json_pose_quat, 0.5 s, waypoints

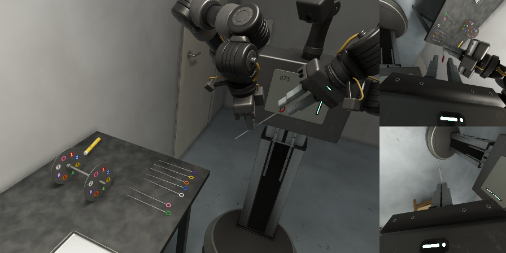R 465 -105 1227, -37 25 -89, -92 -23 31, 2. L 470 -27 1306, -11 -61 -79, 37 -76 53, 22. Camera 1127 -26 1576, -81 -31 -50, -41 91 9
{"right": {"position": [0.465, -0.105, 1.227], "rotation": [0.019, 0.751, -0.619, -0.229], "gripper": 0.002}, "left": {"position": [0.470, -0.027, 1.306], "rotation": [0.306, 0.931, 0.163, -0.114], "gripper": 0.022}}

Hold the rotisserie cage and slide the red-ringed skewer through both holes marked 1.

{"right": {"position": [0.464, -0.104, 1.227], "gripper": 0.000}, "left": {"position": [0.469, -0.033, 1.299], "rotation": [0.307, 0.931, 0.163, -0.113], "gripper": 0.000}}
